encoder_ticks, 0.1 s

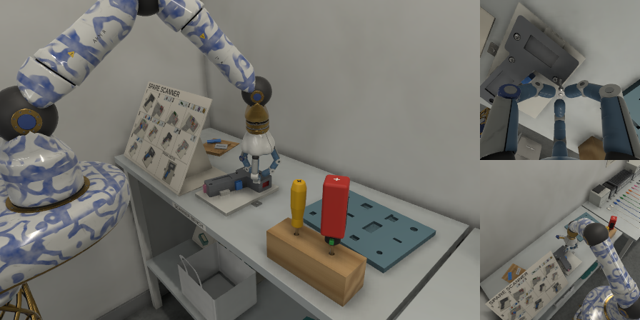R joints 5 46 -16 98 30 38 43, 548 -123 866, 8 9 -99, 13 -99 -8, 17, tips 0 -16 132, 14 8 133, -14 8 132. Torso joints 574. Base. Camera -13 -743 1303, 57 71 -42, 77 -64 -5
2110,2569,1863,3159,2388,2486,2532,17,0,-16,132,14,8,133,-14,8,132,574,0,0,2048

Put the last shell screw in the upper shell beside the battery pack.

2193,2544,1928,3204,2474,2444,2474,17,0,-16,132,14,8,133,-14,8,132,574,0,0,2048
